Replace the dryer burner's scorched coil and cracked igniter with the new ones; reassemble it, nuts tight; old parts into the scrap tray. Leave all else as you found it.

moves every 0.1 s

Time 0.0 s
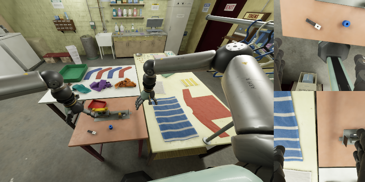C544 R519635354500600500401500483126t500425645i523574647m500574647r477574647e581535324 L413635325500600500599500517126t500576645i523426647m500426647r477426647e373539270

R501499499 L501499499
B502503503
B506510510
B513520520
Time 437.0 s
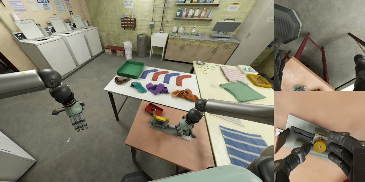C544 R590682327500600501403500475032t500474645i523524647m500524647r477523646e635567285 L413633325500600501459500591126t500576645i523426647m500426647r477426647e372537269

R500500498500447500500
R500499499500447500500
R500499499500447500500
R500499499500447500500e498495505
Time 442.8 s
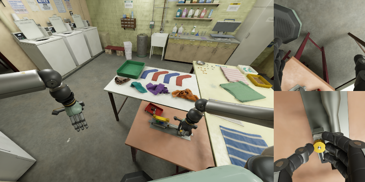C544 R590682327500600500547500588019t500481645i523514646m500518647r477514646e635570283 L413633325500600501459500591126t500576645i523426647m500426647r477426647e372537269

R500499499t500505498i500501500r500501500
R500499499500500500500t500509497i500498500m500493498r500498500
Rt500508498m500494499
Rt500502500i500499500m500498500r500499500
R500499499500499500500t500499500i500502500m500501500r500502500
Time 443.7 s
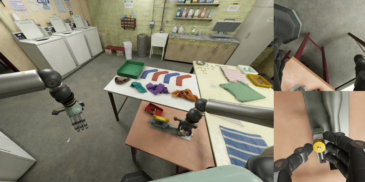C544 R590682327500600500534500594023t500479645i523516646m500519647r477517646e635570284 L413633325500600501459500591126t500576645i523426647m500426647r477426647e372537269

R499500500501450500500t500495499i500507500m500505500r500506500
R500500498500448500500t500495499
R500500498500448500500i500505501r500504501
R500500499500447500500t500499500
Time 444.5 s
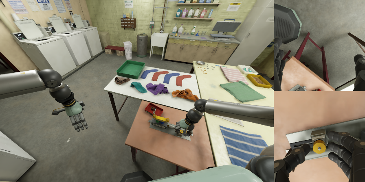C544 R590683327500600500407500536032t500474645i523524647m500524647r477524647e634569285 L413633325500600501458500591126t500576645i523426647m500426647r477426647e372537269

R499499499500447500500
R499499498500447500500
R500499499500448500500
R500499499500448500500e498497504
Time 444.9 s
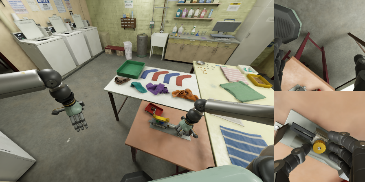C544 R590683327500600500408500460032t500474645i523524647m500524647r477524647e634568285 L413633325500600501459500591126t500576645i523426647m500426647r477426647e372537269

R500499499500447500500
R500499499500451500500
R500500499500469500500
hold
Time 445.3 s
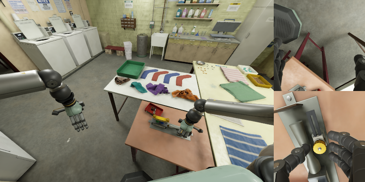C544 R590683327500600500452500412032t500474645i523524647m500524647r477524647e634567286 L413634325500600500458500591126t500576645i523426647m500426647r477426647e372537269

hold
hold
Rt500503500i500496500m500496500r500496500
Rt500505500i500495500m500495500r500495500
Ri500495500m500495500r500495500
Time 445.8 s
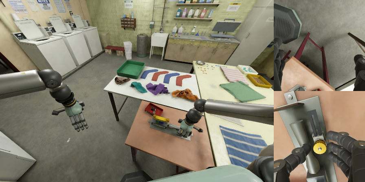C544 R590683327500600500453500412028t500476645i523521647m500521647r477521647e634567286 L413634325500600501459500591126t500576645i523426647m500426647r477426647e372537269

Rt500505500i500495500m500495500r500495500
Rt500505500i500496500m500496500r500496500
Rt500502499i500499499m500499499r500499499
Rt500508497i500497498m500496498r500497498
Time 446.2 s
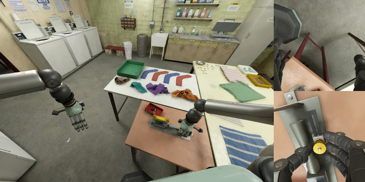C544 R590683327500600500453500412021t500480645i523516646m500519647r477517646e634567286 L413634325500600501459500591126t500576645i523426647m500426647r477426647e372537269

Rt500515493i500493497m500491496r500493497
Rt500519491i500491497m500488496r500491497
Rt500517492
R499498497500511500500t500517493i500494499m500485496r500494499
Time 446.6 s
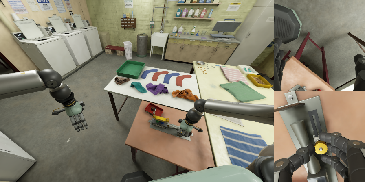C544 R590683327500600500451500413018t500484643i523508643m500520646r477508643e634567286 L413634325500600500459500591126t500576645i523426647m500426647r477426647e372537269

R499498497500530500500m500484495
R498498497500545500500e499500502
R498498497500550500500t500515494
R498498498501551500500t500512495i500501500m500487496r500501500
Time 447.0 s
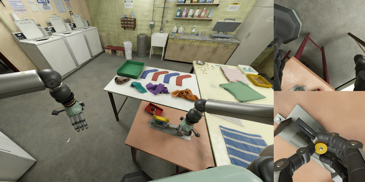C544 R590683327500600500409500460018t500485644i523505643m500520647r477506643e634567286 L413633325500600501459500591126t500576645i523426647m500426647r477426647e372537269

R498498498501551500500t500510497i500503501m500489497r500503501
R497498498500551500500t500507498i500504502m500490498r500504502
R497499499500550500500t500506498i500504502m500491498r500504502
R498499500500551500500t500505498i500504501m500492498r500504501e498501503
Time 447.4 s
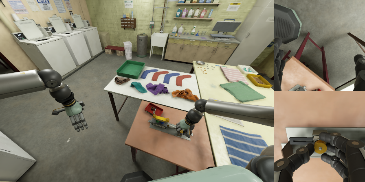C544 R590683327500600500406500533019t500483644i523509645m500519647r477509645e634569285 L413633325500600501458500591126t500576645i523426647m500426647r477426647e372537269

R498499499500551500500t500504499m500493498
R498499499500550500500t500502499i500503501m500494498r500503501
R498499498500550500500t500504499m500493498
R498499499500551500500t500506498m500493498
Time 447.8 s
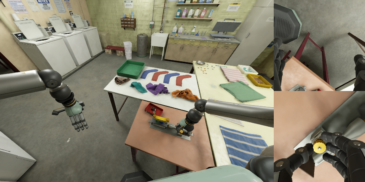C544 R590683327500600500453500588019t500481645i523512646m500518647r477512646e634569284 L413634325500600500459500591126t500576645i523426647m500426647r477426647e372537269

R499499499500551500500t500508497i500499500m500493498r500499500
R499499499500551500500e499500502
R499499500500550500500i500499500
R498499500500539500500t500506498
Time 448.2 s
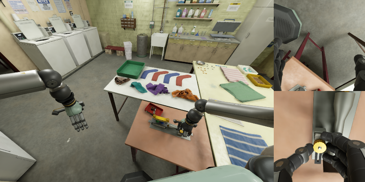C544 R590683327500600500525500597019t500482645i523511646m500518647r477511646e634570284 L413633325500600501458500591126t500576645i523426647m500426647r477426647e372537269

R498499500501519500500i500501500m500493498r500501500
Rm500494498
R500498500500501500500t500505498
hold
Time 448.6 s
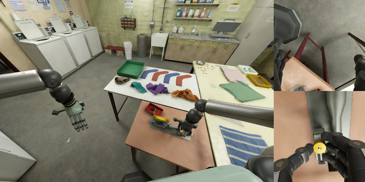C544 R590683327500600500534500594019t500481645i523512646m500518647r477512646e635570284 L413633325500600501459500591126t500576645i523426647m500426647r477426647e372537269

R500499500t500506498
R500499500500506500500t500508498i500499500m500493498r500499500
R500499500500519500500t500510497
R499499500500521499500i500498499r500498499
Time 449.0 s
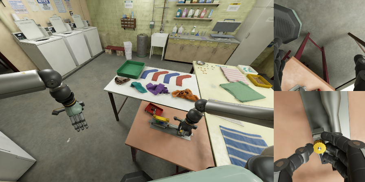C544 R590683327500600500550501587019t500482645i523512646m500518647r477512646e635570284 L413633325500600501459500591126t500576645i523426647m500426647r477426647e372537269

Rt500509497
R499499500501503500500t500507498i500499500r500499500
R500499500t500506498i500501501m500494498r500501501
Rt500505498
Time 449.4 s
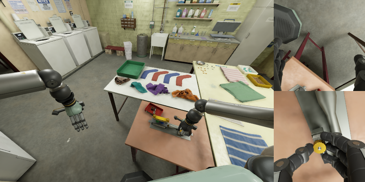C544 R590683327500600500554500584020t500481645i523511646m500518647r477511646e635571284 L413633325500600501458500591126t500576645i523426647m500426647r477426647e372537269

Rt500503499m500497499
R500499500500499500500t500501500i500499499m500500501r500499499
Rt500500499i500500499m500501500r500500499
R499499500500501500500t500500499m500501500
Rt500500499i500502500m500501500r500502500
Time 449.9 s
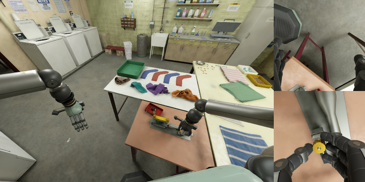C544 R590683327500600500554500584022t500479645i523511645m500519647r477511645e635571284 L413633325500600501459500591126t500576645i523426647m500426647r477426647e372537269

Rt500499500i500502500m500502500r500502500
R500495499500497500500t500496500i500506501m500505500r500506501
R500486498500490500500t500492500i500512501m500508499r500511501
R500479498500485500500t500487499i500515501m500509499r500515501
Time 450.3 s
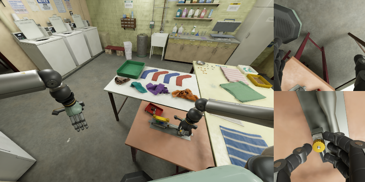C544 R590680327500600500549500587030t500476645i523517646m500523647r477517646e635570283 L413633325500600500459500591126t500576645i523426647m500426647r477426647e372537269

R500476499500484500500t500488500i500515501m500510500r500515501
R498476500500484500500t500489500i500514501m500511500r500514501
R495475502500483500500t500490500i500513500m500512500r500513500
R490474505500483500500t500489500i500513500m500512500r500513500
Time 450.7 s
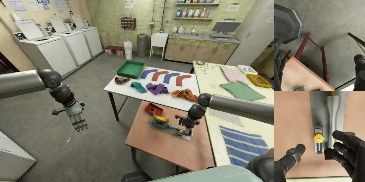C544 R589670328500600500526500597055t500463645i523534647m500536647r477534647e637566281 L413633325500600501458500591126t500576645i523426647m500426647r477426647e372537269

R485471509500483500500t500488500i500513500m500512500r500513500
R481470510500483500500t500487500i500512500m500512500r500513500e491492518
R478468512500483500500t500487500i500512500m500512500r500512500e488492522
R480471511500485499500t500487500i500512500m500512500r500512500e488493521
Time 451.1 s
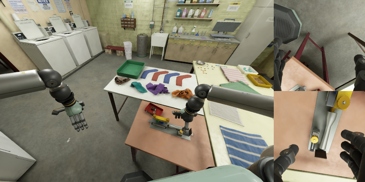C544 R581657332500600501500499600083t500450645i523549647m500550647r477549647e634563287 L413633325500600500459500591126t500576645i523426647m500426647r477426647e372537269

R484477509500488499500t500487500i500512500m500512500r500512500e490492517
R489484506500492500500t500487500i500512500m500511500r500512500e492493513
Rt500487499i500511499m500511499r500511499e496495507
Rt500488499i500511499m500511499r500511499
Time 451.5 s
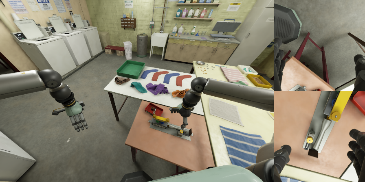C544 R577650335500600500488500599112t500435645i523563647m500564647r477564647e632560291 L413633325500600500459500591126t500576645i523426647m500426647r477426647e372537269

R500499499500500500500t500489500i500511500m500510500r500510500
Rm500506500r500507500
Rt500496500i500503500
hold
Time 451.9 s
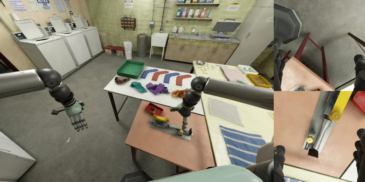C544 R576650335500600500488500599126t500425645i523574647m500574647r477574646e631559292 L413633325500600501458500591126t500576645i523426647m500426647r477426647e372537269

hold
hold
hold
hold
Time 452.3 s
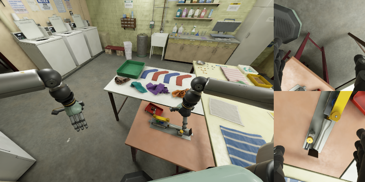C544 R576650335500600500488500599126t500424645i523574646m500574647r477574646e631559292 L413633325500600501458500591126t500576645i523426647m500426647r477426647e372537269

hold
hold
hold
hold
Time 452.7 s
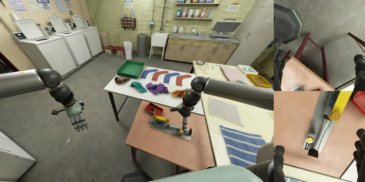C544 R576650335500600500488500599126t500424645i523574646m500574647r477574646e631559292 L413633325500600501459500591126t500576645i523426647m500426647r477426647e372537269

done
